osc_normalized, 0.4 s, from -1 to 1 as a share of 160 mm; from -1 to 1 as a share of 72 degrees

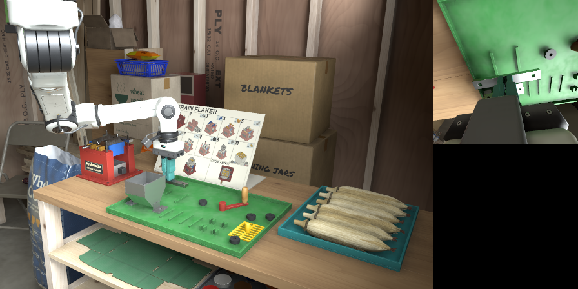R 721 -30 89, 0 0 -100, -1 -100 0, 7. Base. Camera -237 -798 544, 82 50 -27, 52 -85 2

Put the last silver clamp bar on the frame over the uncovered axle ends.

[0.010, 0.348, 0.407, 0.000, 0.000, 0.000, 1.00, 0.000, 0.000, 0.000]
